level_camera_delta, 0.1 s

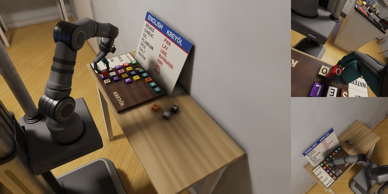R -223 668 894, 25 96 -9, -96 23 -16, 26, tips 13 20 104, 18 58 106, 3 59 105. Base. Camera 755, 0 69 72, 100 0 0

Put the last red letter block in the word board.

R481503532494479500485t501511497i500491498m500498499 B500500500
